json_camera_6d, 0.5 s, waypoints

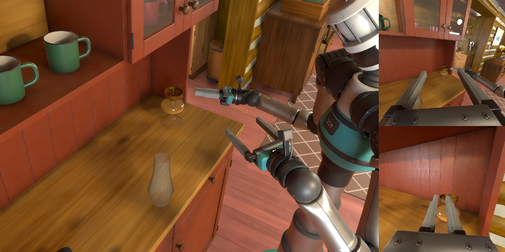R 34 -137 1447, -99 -11 -7, 0 -56 83, 18. L 142 4 925, -42 -52 74, 90 -34 27, 80. Camera 949, 8 -79 -61
{"right": {"position": [0.034, -0.137, 1.447], "rotation": [0.133, -0.818, -0.560, 0.003, -0.565, 0.825], "gripper": 0.018}, "left": {"position": [0.142, 0.004, 0.925], "rotation": [-0.115, -0.780, -0.615, 0.899, -0.345, 0.269], "gripper": 0.080}}

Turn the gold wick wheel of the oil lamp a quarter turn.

{"right": {"position": [0.009, -0.114, 1.495], "rotation": [0.236, -0.769, -0.594, 0.026, -0.606, 0.795], "gripper": 0.018}, "left": {"position": [0.142, 0.004, 0.925], "rotation": [-0.115, -0.780, -0.616, 0.900, -0.345, 0.268], "gripper": 0.080}}
